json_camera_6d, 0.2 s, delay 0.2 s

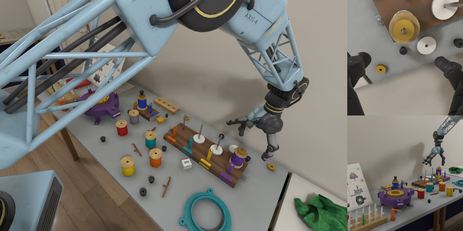R 329 113 708, -9 76 65, -41 -62 67, 112, tips 0 -72 176, 30 125 157, 0 63 178, -30 125 157. Base. Camera 645, 8 -77 -63
{"arm": {"position": [0.329, 0.113, 0.708], "rotation": [-0.909, 0.203, -0.363, -0.407, -0.619, 0.671], "gripper": 0.112, "thumb": [0.000, -0.072, 0.176], "index": [0.030, 0.125, 0.157], "middle": [0.000, 0.063, 0.178], "ring": [-0.030, 0.125, 0.157]}, "base": [0.000, 0.000, 0.000]}

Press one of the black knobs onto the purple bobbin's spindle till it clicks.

{"arm": {"position": [0.351, 0.130, 0.738], "rotation": [-0.776, 0.352, -0.523, -0.621, -0.571, 0.537], "gripper": 0.085, "thumb": [0.000, -0.059, 0.176], "index": [0.030, 0.124, 0.158], "middle": [0.000, 0.046, 0.178], "ring": [-0.030, 0.125, 0.157]}, "base": [0.000, 0.000, 0.000]}
